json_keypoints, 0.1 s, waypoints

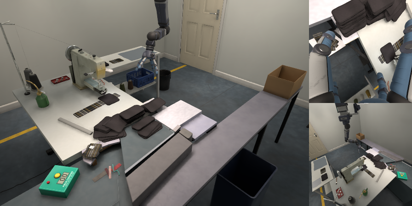R 222 -114 980, 39 -20 -90, -53 -85 -4, 150, tips 0 -86 147, 114 0 129, 0 86 147, -114 0 129. Base. Camera 1669 -177 1621, -84 7 -54, 9 100 -1
{"arm": {"points": [175.2, -90.1, 1088.1, 266.6, -41.7, 983.5, 177.1, -186.3, 976.9], "thumb": [0.0, -85.9, 146.6], "index": [114.0, 0.0, 129.3], "middle": [0.0, 85.6, 146.7], "ring": [-114.1, 0.0, 129.3]}, "base": [0.0, 0.0, 0.000]}

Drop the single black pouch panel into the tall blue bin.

{"arm": {"points": [176.0, -90.6, 1088.4, 267.4, -42.2, 983.8, 178.0, -186.7, 977.1], "thumb": [0.0, -85.8, 146.7], "index": [114.1, 0.0, 128.9], "ring": [-114.1, 0.0, 128.9]}, "base": [40.0, -7.1, -0.134]}
